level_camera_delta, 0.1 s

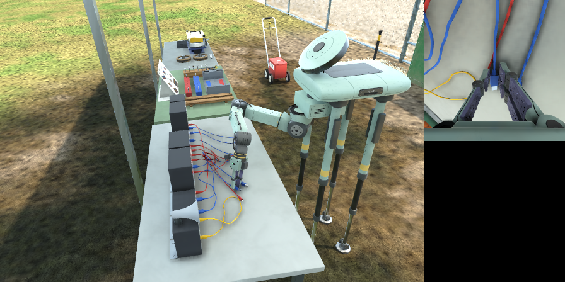R 48 964 1109, -21 93 -29, 60 36 72, 18. Base. Camera 1808, -4 53 85, 100 7 0

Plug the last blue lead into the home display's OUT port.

R496501497510498482500 B500500500
